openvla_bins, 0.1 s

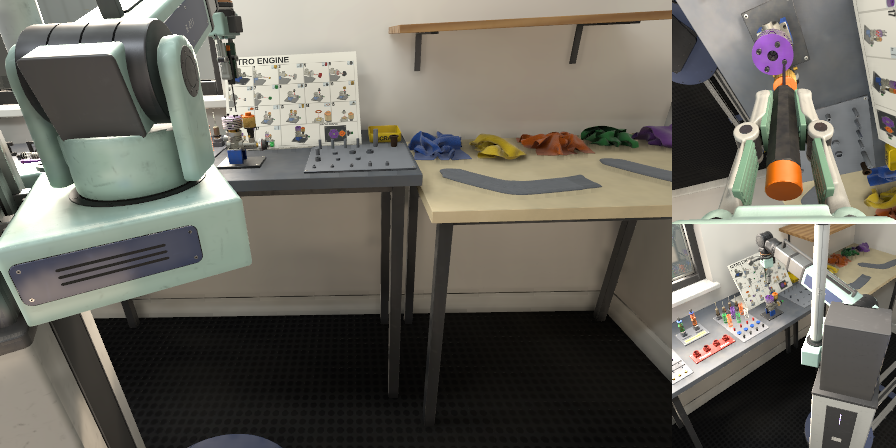R -273 -389 995, 5 90 43, 35 -42 84, 17. Base. Camera 1161, -5 -90 -44

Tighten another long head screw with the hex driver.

127 128 128 126 89 109 0 128 128 128
